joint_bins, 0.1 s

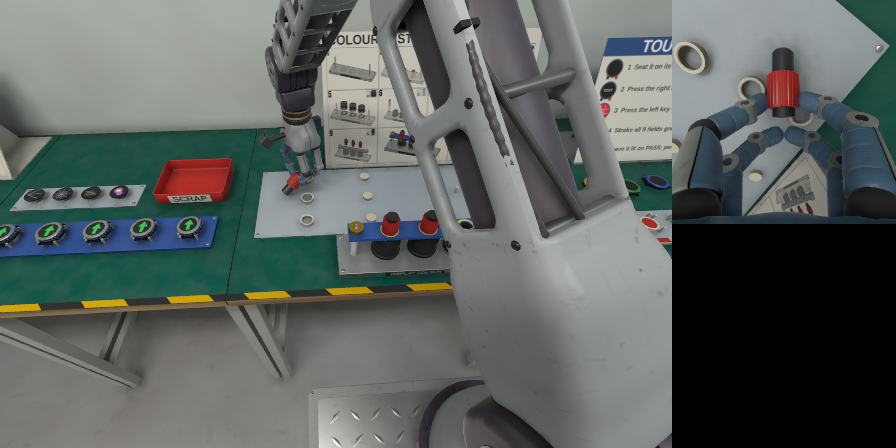R joints -22 44 91 0 45 -9, 865 226 52, 0 -1 -100, 86 51 0, 26, tips 18 -21 147, 18 21 147, -18 8 142, -18 -8 142. Torso joints 384. Base. Head -4 51. Camera 298 185 546, 63 -4 -78, -7 -100 0

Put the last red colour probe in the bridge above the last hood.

128 127 127 128 131 128 23 128 128 128 128 128 128 128 128 128 128 128 128 128 128 128 128 128 128
